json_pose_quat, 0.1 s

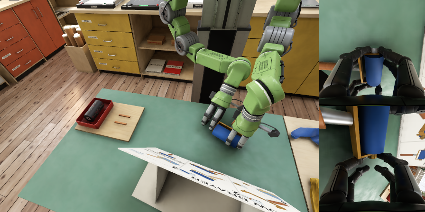R 449 -44 28, 56 -34 -76, 68 -34 65, 18, tips 18 -16 146, 18 18 147, -18 14 146, -18 -14 146. L 510 65 34, 0 0 -100, 84 -54 0, 15, tips 18 22 146, 18 -9 146, -18 -39 146, -18 36 146. Base. Camera 884 -123 603, -65 -20 -73, -21 97 -8
{"right": {"position": [0.449, -0.044, 0.028], "rotation": [0.310, 0.802, 0.484, 0.163], "gripper": 0.018, "thumb": [0.018, -0.016, 0.146], "index": [0.018, 0.018, 0.147], "middle": [-0.018, 0.014, 0.146], "ring": [-0.018, -0.014, 0.146]}, "left": {"position": [0.510, 0.065, 0.034], "rotation": [0.001, 0.877, 0.481, 0.001], "gripper": 0.015, "thumb": [0.018, 0.022, 0.146], "index": [0.018, -0.009, 0.146], "middle": [-0.018, -0.039, 0.146], "ring": [-0.018, 0.036, 0.146]}, "base": [0.000, 0.000, 0.000]}

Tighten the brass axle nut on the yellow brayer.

{"right": {"position": [0.452, -0.045, 0.027], "rotation": [0.128, 0.848, 0.510, 0.062], "gripper": 0.000, "thumb": [0.018, -0.003, 0.142], "index": [0.018, -0.002, 0.138], "middle": [-0.018, -0.002, 0.139], "ring": [-0.018, 0.002, 0.139]}, "left": {"position": [0.510, 0.065, 0.033], "rotation": [0.000, 0.877, 0.480, 0.000], "gripper": 0.000, "thumb": [0.018, 0.009, 0.141], "index": [0.017, 0.010, 0.137], "middle": [-0.019, -0.020, 0.143], "ring": [-0.019, 0.015, 0.142]}}
